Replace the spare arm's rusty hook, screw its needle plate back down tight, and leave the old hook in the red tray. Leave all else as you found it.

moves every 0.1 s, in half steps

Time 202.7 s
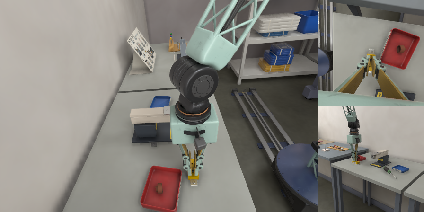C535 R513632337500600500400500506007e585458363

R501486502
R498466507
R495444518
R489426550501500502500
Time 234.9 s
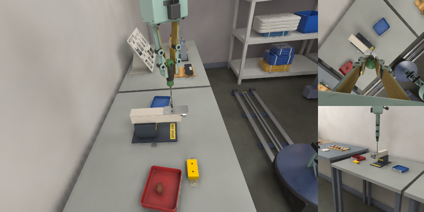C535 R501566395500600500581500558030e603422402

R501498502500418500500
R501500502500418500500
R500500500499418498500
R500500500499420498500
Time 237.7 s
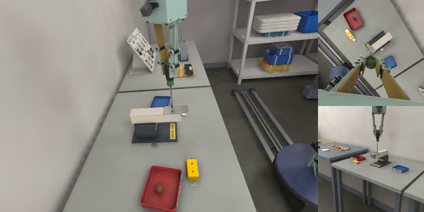C535 R501567396500600500434500575030e602422403

R500510500500584500500
R500510500500584500500
R502510499501582502500
R502510499501582502500
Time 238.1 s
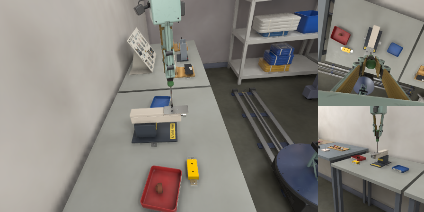C535 R501567396500600500496500600030e602422403

R499510498500584500500
R499510498500584500500
R500510500501584502500
R502510499501584502500
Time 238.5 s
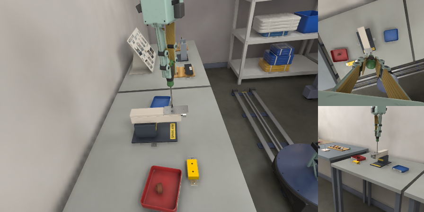C535 R501567395500600501555499584030e602422402

R500510500500584500500
R498510501500584500500
R500510500501582502500
R500510500501584502500
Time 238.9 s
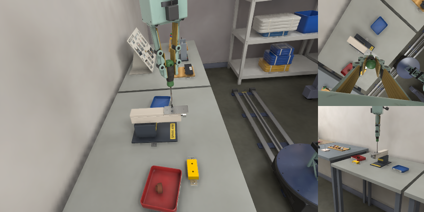C535 R501567395501600501590499544030e602422402

R500510500500584500500
R500510500500584500500
R500512500501582502500
R500512500501582502500
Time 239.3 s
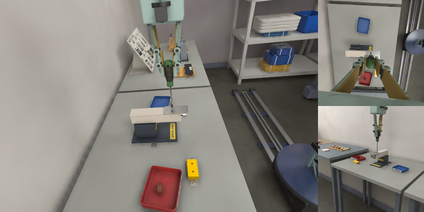C535 R501567395500600501597500477030e602422402

R498512501500584500500
R498512501500584500500
R500512500501584502500
R500512500501584502500
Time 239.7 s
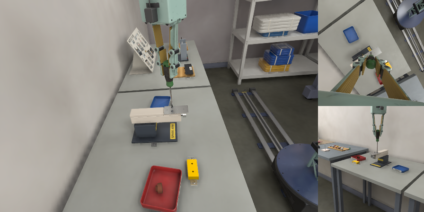C535 R501567395501600501566500425030e602423402

R500512500501584502500
R498512501500568500500
R501512502501536502500
hold
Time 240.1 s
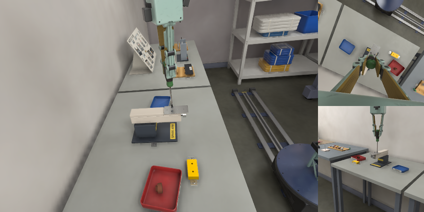C535 R501567395500600501527501404030e602423402

hold
R500512500500502500500
hold
hold
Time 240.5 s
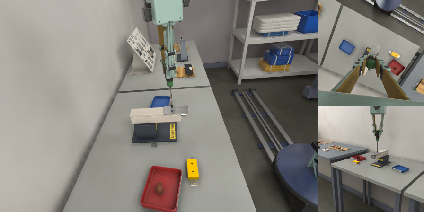C535 R501567395500600500526500403030e602423402

R500504500
R500498500500496500500
R500496500500466500500
R500496500500436500500
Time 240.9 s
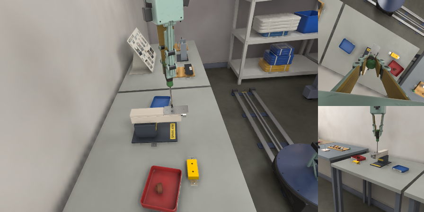C535 R501567395500600501536500407030e602422402

R500498500500422500500
R501500502500420500500
R501500502500418500500
R500500500500418500500
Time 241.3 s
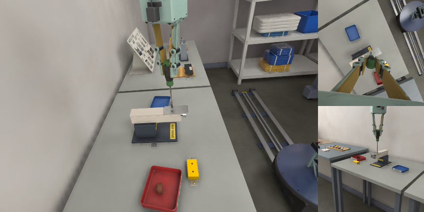C535 R501567395500600501582500443030e602422402

R500500500500418500500
R502500499500420500500
R500500500500420500500
R500500500500418500500
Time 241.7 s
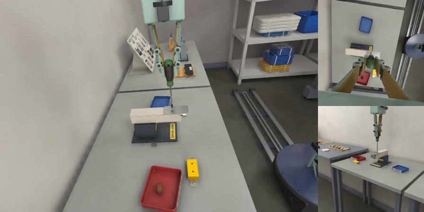C535 R501567395500600500600500501030e602422402

R501500502500418500500
R501500502500420500500
R501500502500420500500
R500500500500418500500
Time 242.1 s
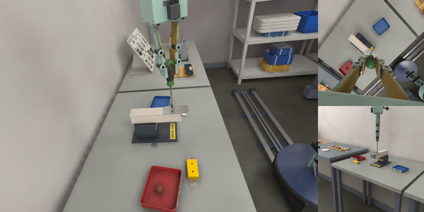C535 R501567395500600500581500558030e602422403

R500498500500418500500
R500498500502420499500
R500500500500420500500
R500500500500418500500
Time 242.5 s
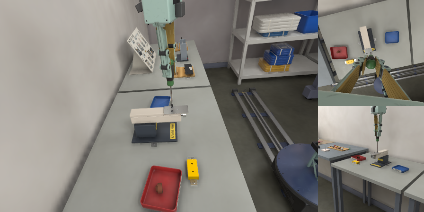C535 R501567395500600501533499594030e602422402

R499500503500418500500
R498500501500420500500
R498500501500420500500
R500500500500420500500
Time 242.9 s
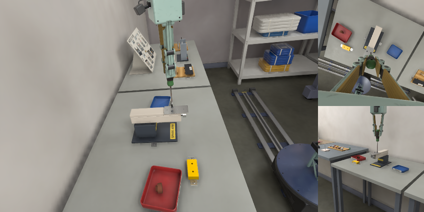C535 R501567396500600500473500596030e602422403

R500500500500418500500
R500500500500418500500
R498500501500420500500
R498498501500420500500
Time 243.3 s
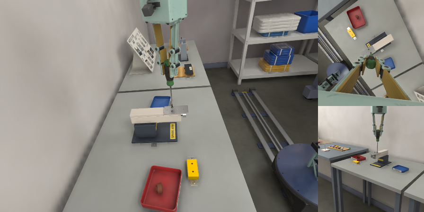C535 R501567396500600500423500563030e602422403

R498498501500418500500
R499500498500418500500
R499500498500418500500
R500500500500420500500
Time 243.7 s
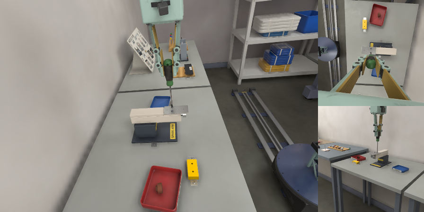C535 R501567395501600500400501507030e602422403

R500502500500430500500
R500508500500460500500
R500512500501498502500
R500512500501540502500
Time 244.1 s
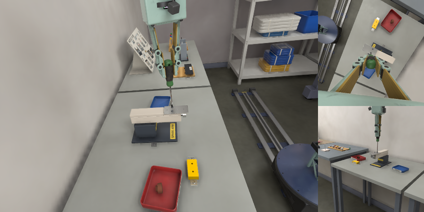C535 R501567395500600501403501477030e602423402

R500512500501570502500
R498512501500582500500
R501512502501582502500
R501512502499582503500
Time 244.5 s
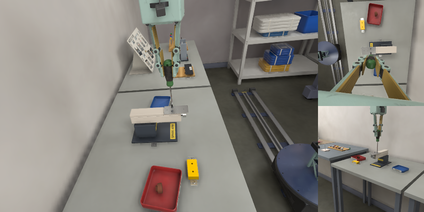C535 R501567395501600501405500531030e602423402

R501512502501584502500
R498512501500584500500
R500512500501584502500
R502512499501584502500
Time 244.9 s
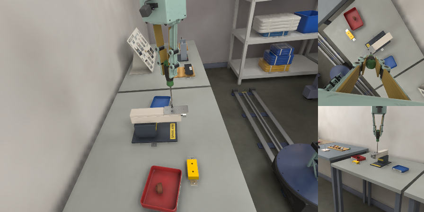C535 R501567396501600500434500575030e602423403

R500512500501584502500
R498512501500584500500
R500512500501584502500
R502512499501584502500
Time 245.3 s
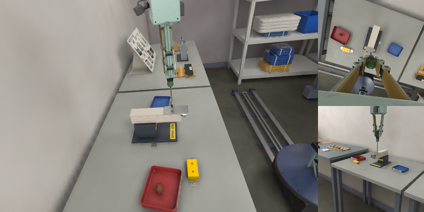C535 R501567395501600500497500600030e602423403

R500512500501582502500
R500512500501584502500
R500512500501584502500
R500512500501584502500
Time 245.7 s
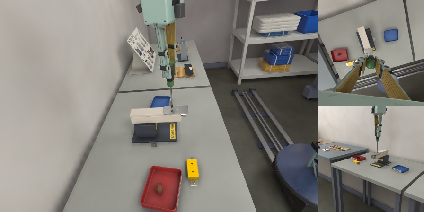C535 R501567395500600500555500584030e602422402

R498512501500584500500
R500512500501584502500
R500512500501584502500
R500512500501584502500
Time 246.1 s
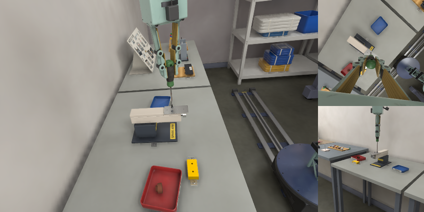C535 R501567395500600500593500537030e602422402

R500512500501584502500
R500512500501584502500
R500512500501584502500
R498512501500582500500
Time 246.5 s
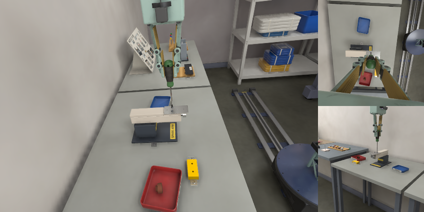C535 R501567395500600501597500477030e602422402

R498512501500582500500
R500512500501584502500
R500512500501584502500
R500512500501584502500
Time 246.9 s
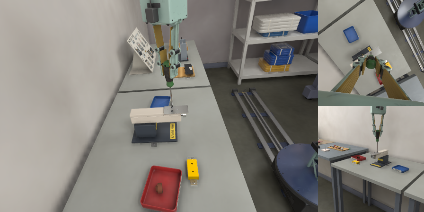C535 R501567395500600501567500426030e602423402

R498512501500584500500
R501512502501568502500
R501512502501536502500
hold
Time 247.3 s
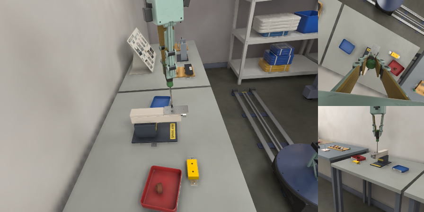C535 R501567395500600501527501404030e602422402

R498512501500504500500
hold
hold
R500506500
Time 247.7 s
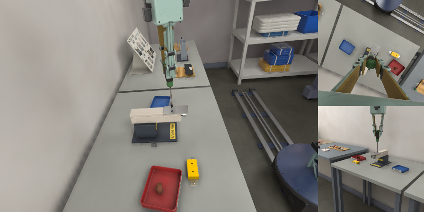C535 R501567395500600500526500403030e602423402

R500500500500494500500
R500498500500466500500
R500498500500436500500
R500498500500422500500
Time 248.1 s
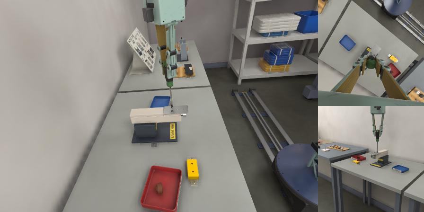C535 R501567395500600501543500410030e602423402

R500498500500420500500
R503500501500420500500
R501500502500420500500
R501500502500418500500
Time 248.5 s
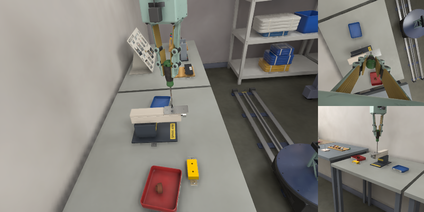C535 R501567395500600500590500457030e602422402

R500500500500418500500
R500500500500420500500
R500500500502420499500
R501502502502418499500
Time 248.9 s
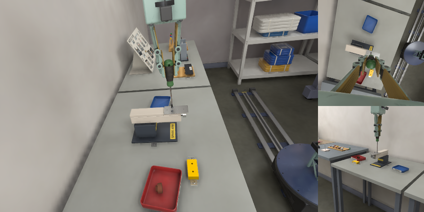C535 R501567395500600500599500516030e602422403

R503500501500418500500
R501500502500418500500
R500502500500420500500
R500502500500420500500
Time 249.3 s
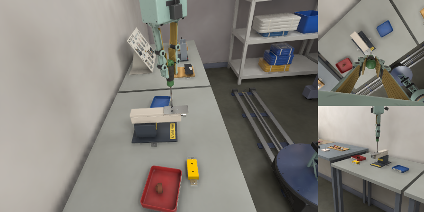C535 R501567395500600500571500570030e602422403

R500498500500418500500
R500498500499418498500
R498500501501420497500
R498500501500420500500
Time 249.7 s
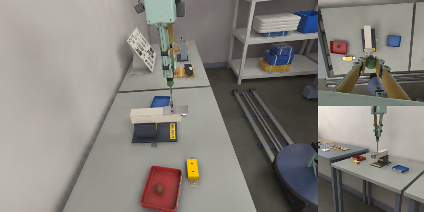C535 R501567395500600500518500598030e602422403

R501500502500420500500
R501500502500418500500
R500500500502418499500
R500500500502420499500
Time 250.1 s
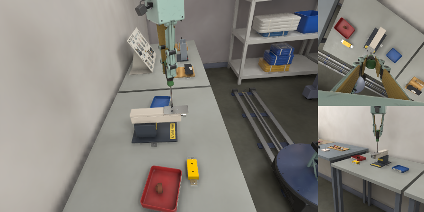C535 R501567396500600500458500591030e602422403

R499500498500420500500
R498502501500418500500
R498500501502418499500
R498500501502420499500
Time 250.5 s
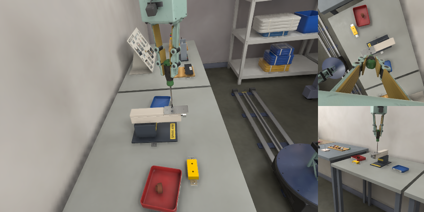C535 R501567396501600500414501550030e602422403

R498502501501420502500
R500500500501418502500
R500500500500418500500
R497500499499430498500
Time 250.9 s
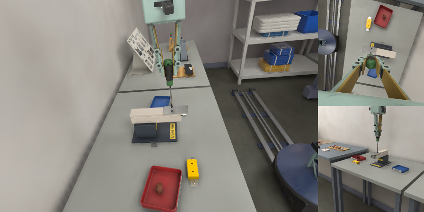C535 R501567396500600500400500491030e602422403

R500500500500460500500
R500500500
hold
R498500501500500500500
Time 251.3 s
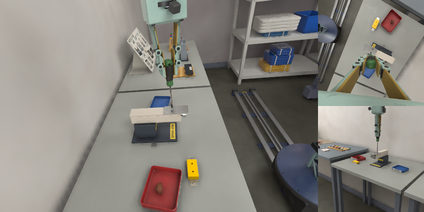C535 R501567395500600501403500474030e602422402

hold
hold
R500508500
R500516500501506502500
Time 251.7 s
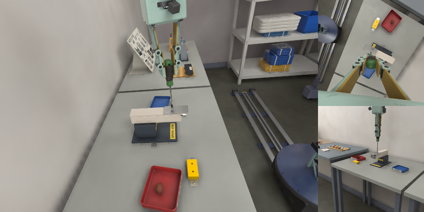C535 R501567396500600500404500474030e602423403

R500516500501534502500
R500518500500564500500
R500518500500580500500
R500518500501582502500
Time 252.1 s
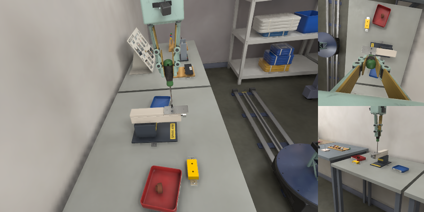C535 R501567396501600500401501513030e602423403

R500516500501582502500
R500516500501582502500
R500516500500582500500
R500516500501584502500
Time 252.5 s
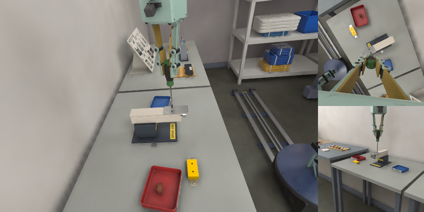C535 R501567395501600500426500567030e602423403

R500516500501584502500
R500516500501582502500
R500516500501582502500
R500516500501582502500
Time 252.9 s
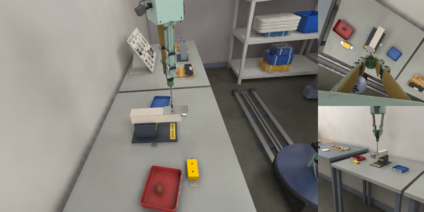C535 R501567395501600501478500598030e602423402

R500516500501582502500
R501516502501582502500
R499516503500582500500
R500516500501584502500
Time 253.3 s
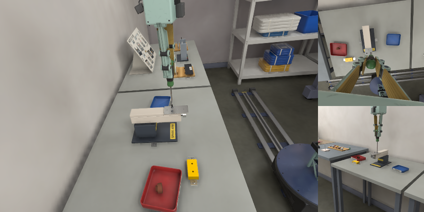C535 R501567395501600500538500593030e602423403

R500516500501584502500
R500516500501582502500
R498516501500582500500
R500516500501582502500
